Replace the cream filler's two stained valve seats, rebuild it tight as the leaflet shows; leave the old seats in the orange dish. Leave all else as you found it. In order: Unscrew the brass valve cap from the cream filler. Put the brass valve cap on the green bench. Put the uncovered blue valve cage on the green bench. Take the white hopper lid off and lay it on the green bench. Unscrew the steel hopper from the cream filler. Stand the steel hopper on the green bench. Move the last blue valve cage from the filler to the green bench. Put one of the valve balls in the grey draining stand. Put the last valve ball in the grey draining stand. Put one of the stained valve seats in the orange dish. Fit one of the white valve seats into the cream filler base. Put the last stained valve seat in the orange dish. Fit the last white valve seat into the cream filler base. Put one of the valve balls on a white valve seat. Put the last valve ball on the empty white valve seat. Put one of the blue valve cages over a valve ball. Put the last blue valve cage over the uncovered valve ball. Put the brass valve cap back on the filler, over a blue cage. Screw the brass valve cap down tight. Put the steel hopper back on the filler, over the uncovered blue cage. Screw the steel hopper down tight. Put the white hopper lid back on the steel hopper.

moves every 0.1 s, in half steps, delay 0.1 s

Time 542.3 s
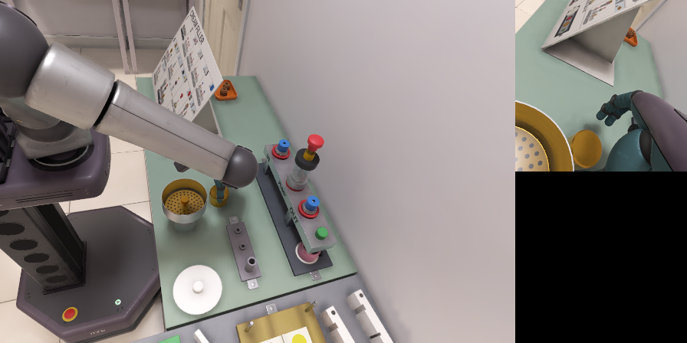C549 R505653367500600500495500600068t515505625i524588625m507588625r490540566l478539560e439552327

R500546500
R498542500t500506500i500494500m500494500
R498530500t500512500i500487500m500488500
Rm500488500
Rt500511500i500488500m500488500
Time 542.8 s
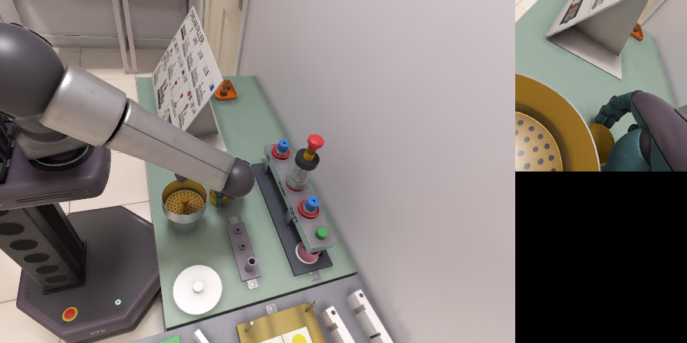C549 R505660367500600500495500600049t515514625i524578625m507578626r490540566l478539560e442555324

Rt500501500i499500500m500494500
Rt500504499i500498500m500498499
Rt501516497i499493498m499494497r500501498l501501498
Rt502527494i499487498m499489496r500500497
Rt502528494i499486498m499487496l501500497
Rt503529493i499484497m500485496r500500497l501500497
Rr500500497
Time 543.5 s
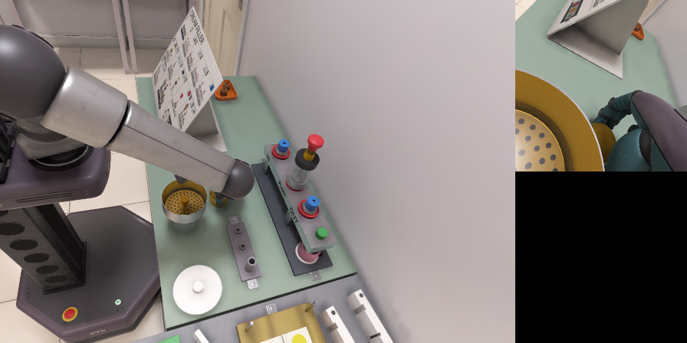C549 R505660367500600500495500600044t515516624i524576625m506576625r490540563l479539557e442555324

R498496500r500500497l500500498
R500478498r500500497l500500498
R507456493
R530430479500502500500r500501497l500501498
R554412462500504500500
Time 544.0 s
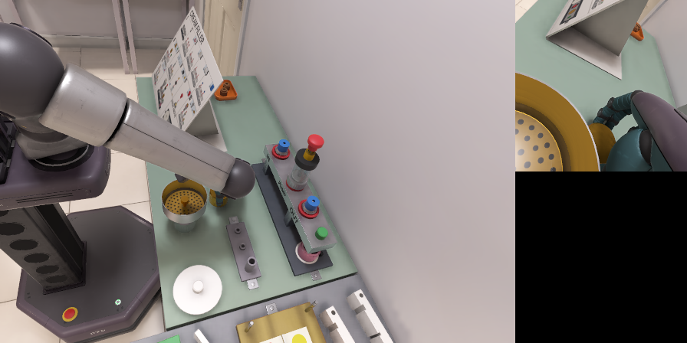C549 R506657366500600500495500600044t515516624i525575625m506575625r490540559l479540554e441554325

R578402446
R592402436500506500500i497485497r500501498l500501498
R599404434
R600406434500506500500
R602408434500506500500t502529493r499502499
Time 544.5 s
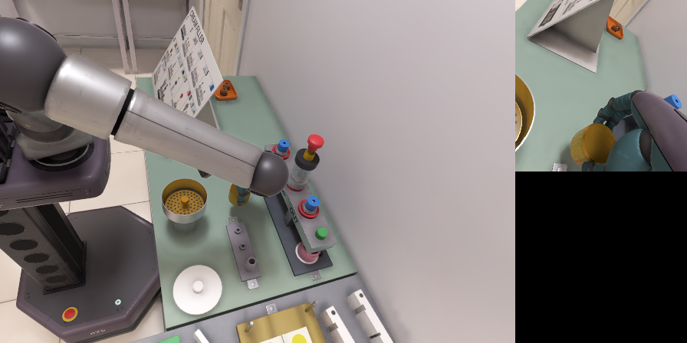C549 R521640356500600500498500600044t515516624i524575625m506575625r490541556l478541551e446556326

R604410435500506500500
R608412439500506498500
R612416448500506498500
R614428467498506498500
R614444488498506500500
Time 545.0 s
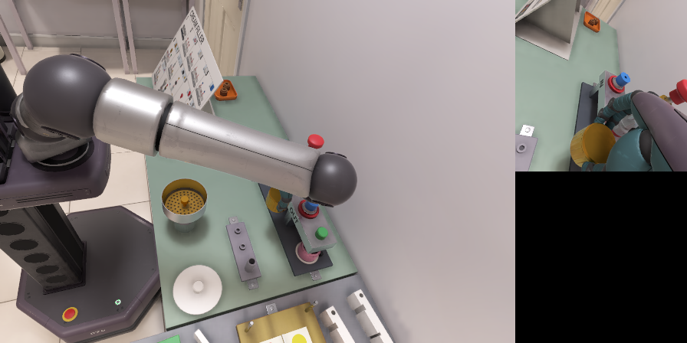C549 R542623344500600501501499600044t515516624i524575625m506575625r490543556l478541551e461567328

R598474519
R577506542498504500500
R547530542
R525542529
R508546512
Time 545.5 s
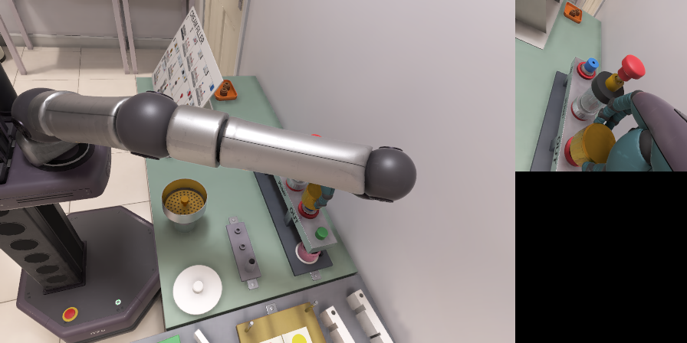C549 R559622348499600500504500600044t515516624i524575625m506575625r490543556l478541551e476579336

R501546504500502498500
R498540502
R498534502
R498522502
hold
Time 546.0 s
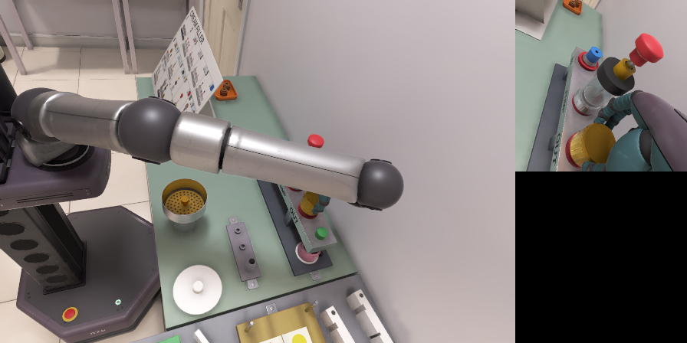C549 R560631349500600500505500600044t515516624i524576625m506575625r490543556l478541551e475580334

hold
hold
R498502502500536500500
R498500502500574500500t501529493
R498500502500614500500e395388473
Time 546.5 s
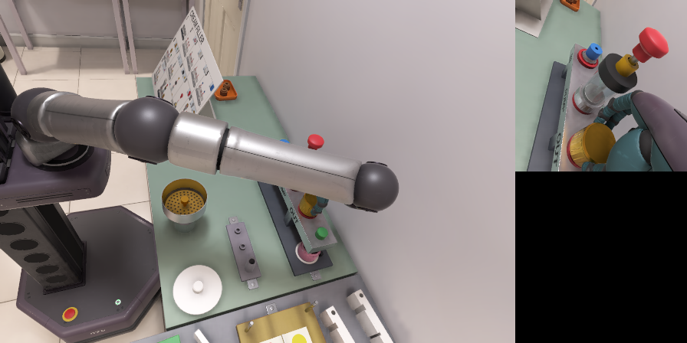C549 R560631349500600500517500598044t516516624i524576625m506575625r490543556l478541551e472576332

R498500502500638500500
R498502502500650500500
R496502501500654498500
R496502499500650498500
R496502499500642498500
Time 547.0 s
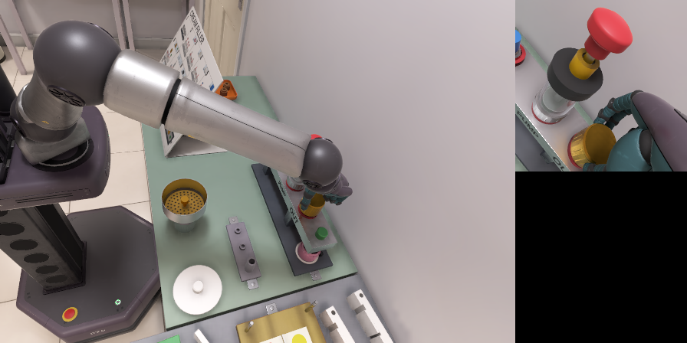C549 R560631349499600500590501544044t513516624i524575625m506575625r490543556l478541551e454552340

R496502499498634498500
R496502499498628498500
R496502499498624498500
R496500501498618498500
R496502501498606500500t504522496i499488498m500489498
